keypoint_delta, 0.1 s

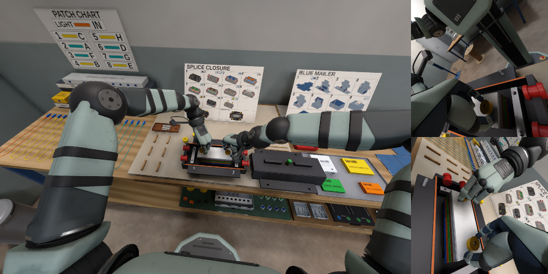R 98 487 340, 0 100 -1, -56 1 83, 19, tips 13 18 104, 13 61 106, 6 37 62, -8 34 55. L -14 485 352, 1 100 1, -56 0 83, 19, tips 12 -17 104, 13 -61 105, 5 -36 62, -8 -34 55. Base. Head 6 49. Camera 583, 0 75 66, 100 0 0

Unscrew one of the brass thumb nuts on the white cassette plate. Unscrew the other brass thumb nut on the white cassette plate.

R499499500486501491516501512t500500500i500500500m500500499r500500500 L500501499515500509484500487t500500500i500500500m500500500r500500500 B500500500
